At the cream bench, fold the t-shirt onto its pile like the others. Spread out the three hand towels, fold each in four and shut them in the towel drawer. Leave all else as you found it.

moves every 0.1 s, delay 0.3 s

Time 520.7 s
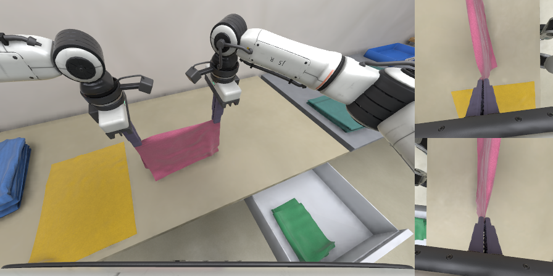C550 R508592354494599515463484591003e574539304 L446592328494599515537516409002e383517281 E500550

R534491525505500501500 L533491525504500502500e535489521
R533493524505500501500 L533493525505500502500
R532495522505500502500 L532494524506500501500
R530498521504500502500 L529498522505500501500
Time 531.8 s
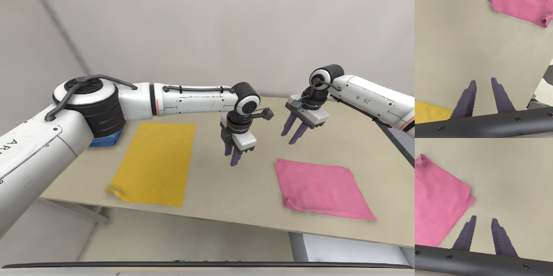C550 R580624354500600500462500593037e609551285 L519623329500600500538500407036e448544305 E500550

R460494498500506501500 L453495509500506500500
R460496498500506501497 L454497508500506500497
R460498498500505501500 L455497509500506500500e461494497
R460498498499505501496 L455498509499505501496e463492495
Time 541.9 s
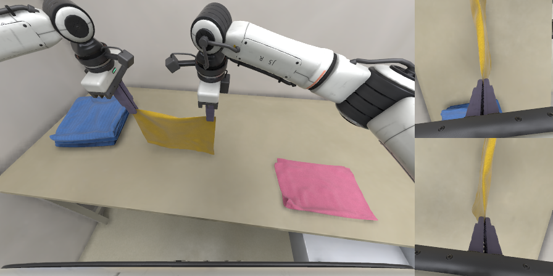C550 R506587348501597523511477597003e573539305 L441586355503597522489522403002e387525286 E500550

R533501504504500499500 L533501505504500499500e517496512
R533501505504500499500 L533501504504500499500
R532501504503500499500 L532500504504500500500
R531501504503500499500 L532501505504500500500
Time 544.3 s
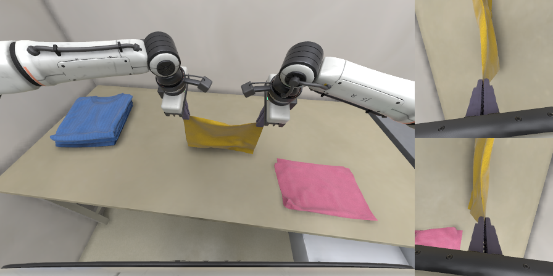C550 R542598347504593537511463592003e606545288 L477596355505593537490538408002e405528299 E500550

R497512475 L497513475
R497516476 L496516475e493503497
R497518476 L497518475
R497519476 L497519476
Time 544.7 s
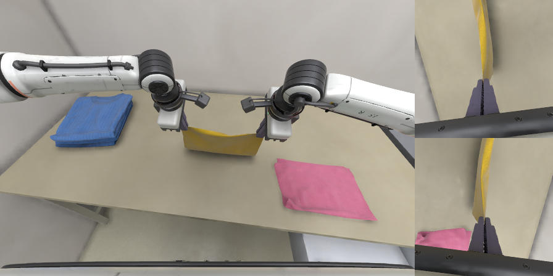C550 R541602335504593537511462592003e609548285 L476601342505593538490538408002e401530297 E500550

R497520477 L497521476
R497521478 L497522477
R497523478 L497523478
R497523479 L497524479
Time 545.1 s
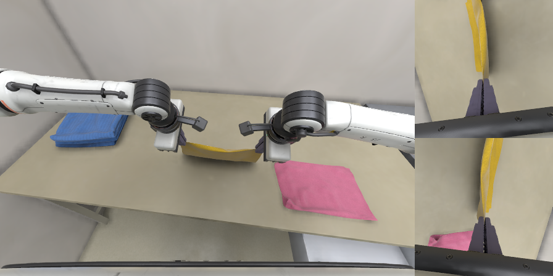C550 R540611324504593537511462592003e610552283 L475610331505593537490538408002e398533296 E500550

R497523480 L498524479
R497524481 L498524480
R498524482 L498524481
R498522483 L498523483e501511500
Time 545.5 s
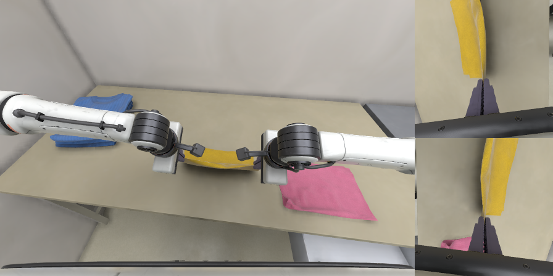C550 R539621315504593537511463592003e611558281 L473620322505593537490538408002e397540295 E500550

R498521484 L498522484e503511500
R499520486499500500500 L498521486499500501500
R499519489 L498519488
R499517491499500500500 L499517489498500500500
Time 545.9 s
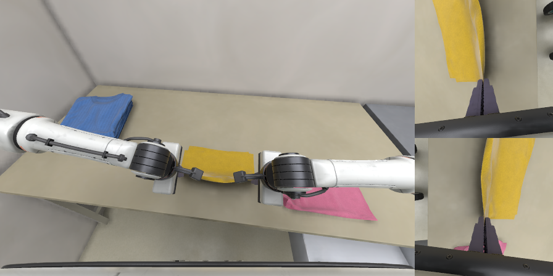C550 R538630308504593537511463592003e610564279 L473629315504593537490538408002e398546295 E500550

R499514491498500500500 L499515490
R499511492498500500500 L499512492499500500500
R499509493 L499510494499500500500
R500506496499500500500 L500505496
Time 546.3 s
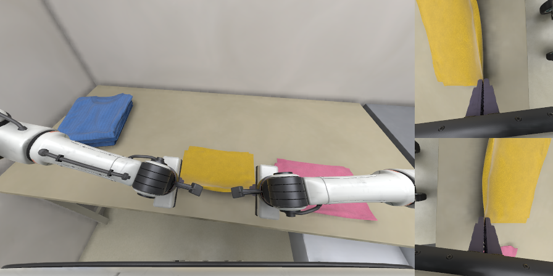C550 R537638303504593536511464593003e609568277 L472638309504593535489535407002e399551294 E500550

R500502499
L500500500
hold
L500500500499500500500
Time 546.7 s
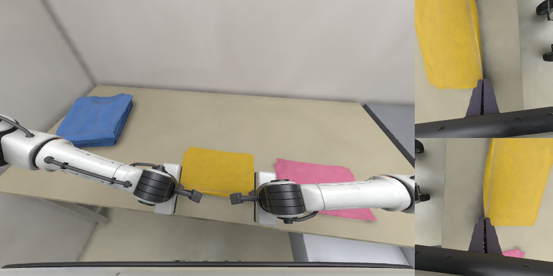C550 R537641301504594534511466593003e609569277 L472641307504594534489535407002e399553294 E500550

R500502498498500501500 L500502498497500500500
R499504495496500501510 L499504496496500500511
R499503495495500501500 L499503495496500501500
R499501495495500500521 L500501495495500501522
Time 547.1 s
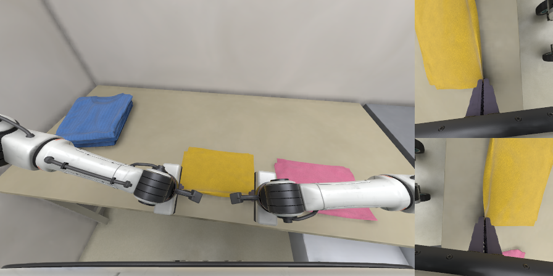C550 R537641301504594533511466594003e609569276 L472641307504594533489533406002e399553294 E500550

R500500496496500500500 L500499496495500500500
R500499496496500501529 L499499495495500500530
R500499493494500501500 L499499493495500501500
R499498491492500501505 L499498491493500501504
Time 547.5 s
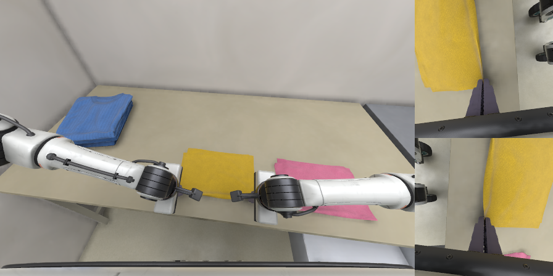C550 R537642298503597526511474596021e609569277 L471642304503597525489526404021e399552294 E500550

R499494492492500501500 L499494492492500501500
R499488495492500501500 L499488495492500501500
R500480498492500501500 L500480499492500501500
R500474502493500501500 L500475503492500501500
